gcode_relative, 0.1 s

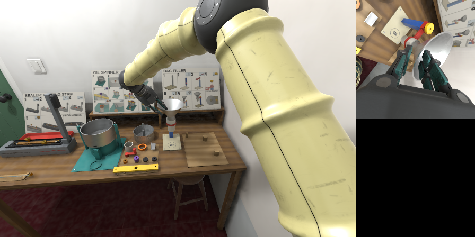R 847 104 291, 36 -49 -79, 47 -64 61, 27. Camera 140 1 666, 85 1 -52, 1 -100 0

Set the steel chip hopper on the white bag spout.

G91 G1 X-3.6 Y4.8 Z7.9 A0.0 B0.0 C0.0 S31.4
